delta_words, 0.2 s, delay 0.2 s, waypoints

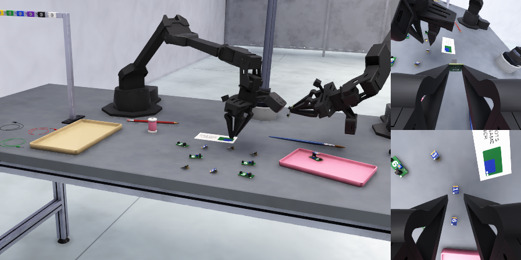R 118 364 1122, -15 99 7, 49 1 87, 25. L 284 296 1141, -76 46 46, 41 -22 89, 19. Camera 413, 1 30 95, 100 -2 0

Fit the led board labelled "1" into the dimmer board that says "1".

R left 3 up 4 near 2 tipaway 1 tipright 1 L left 2 away 2 tipleft 2 close 10
